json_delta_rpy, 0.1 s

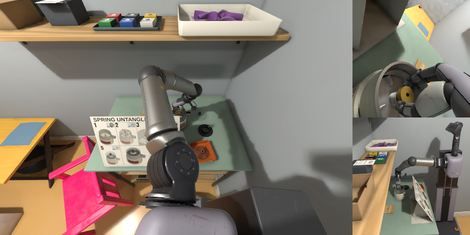R 85 -575 115, 0 1 -100, 100 -3 0, 21, tips 12 22 104, 20 56 105, 5 56 104, -8 34 50. Base. Head -86 52. Camera 54 -79 692, 5 -62 -79, -100 -7 0

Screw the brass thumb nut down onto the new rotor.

{"arm": {"rotation": {"roll": 0.3, "pitch": -0.4, "yaw": 7.5}, "grip": 0.08, "thumb": {"thumb_x": -1.8, "thumb_y": -6.9, "thumb_z": 2.0}, "index": {"index_x": 0.9, "index_y": 2.1, "index_z": 1.0}, "middle": {"middle_x": 0.1, "middle_y": 3.0, "middle_z": 1.6}, "ring": {"ring_x": 0.0, "ring_y": 0.0, "ring_z": 1.1}}}
